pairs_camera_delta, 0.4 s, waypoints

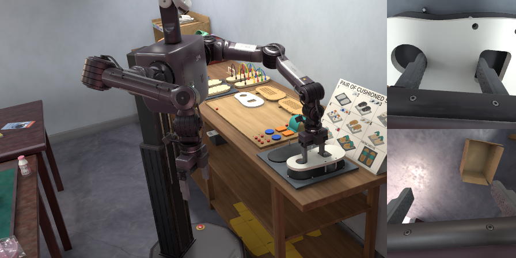R 9 173 1262, 12 90 42, 50 -43 76, 110. L 495 116 1695, 13 90 42, 93 -26 27, 68. Base. Camera 953, -13 -90 -42

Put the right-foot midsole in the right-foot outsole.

R: position x=+0 y=-1 z=+1 rotation rx=-0.1 ry=+0.0 rz=+0.0 | L: position x=+2 y=+10 z=+4 rotation rx=+0.7 ry=-0.2 rz=+0.3 grip=-10 | base forward=+0 left=+0 turn_left=+0.0
